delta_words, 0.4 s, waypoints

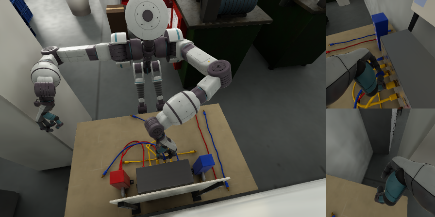R -616 863 415, 44 79 -42, -90 41 -16, 16, tips 24 33 133, 25 84 135, 9 54 93. L 31 929 271, -25 88 -39, -92 -34 -18, 3, tips 26 -41 133, 28 -71 135, 9 -56 78. Base. Camera 1069, 2 83 56, 100 -3 0

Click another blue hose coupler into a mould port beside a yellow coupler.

R right 0 open 1t500499500i500501499m500500500 L right 1 near 6 tipaway 0 close 3t502492497i501508496m500500499 B500500500
